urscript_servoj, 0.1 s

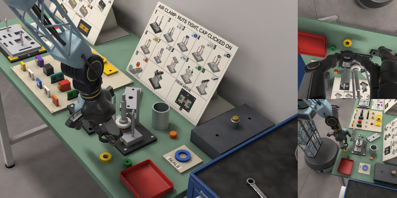R joints 70 35 43 132 -55 17 -81, 518 -252 100, 24 3 -97, -13 99 0, 38, tips 0 -32 176, 30 97 176, 0 30 178, -30 95 176. Torso joints 570. Base. Camera -7 -1116 981, 50 63 -60, 80 -60 4
servoj([1.2302, 0.6103, 0.7482, 2.3066, -0.9571, 0.2900, -1.4091])
rq_move(191)
set_thumb([0.000, -0.032, 0.176])
set_index([0.030, 0.097, 0.176])
set_middle([0.000, 0.030, 0.178])
set_ring([-0.030, 0.095, 0.176])
set_torso([0.570])
set_base([0.000, 0.000, 0.0000])

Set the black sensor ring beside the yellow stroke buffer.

servoj([1.2200, 0.6772, 0.7108, 2.2966, -1.0369, 0.2668, -1.4888])
rq_move(215)
set_thumb([0.000, -0.025, 0.174])
set_index([0.030, 0.098, 0.175])
set_middle([0.000, 0.019, 0.175])
set_ring([-0.030, 0.096, 0.176])
set_base([0.000, 0.000, -0.0001])
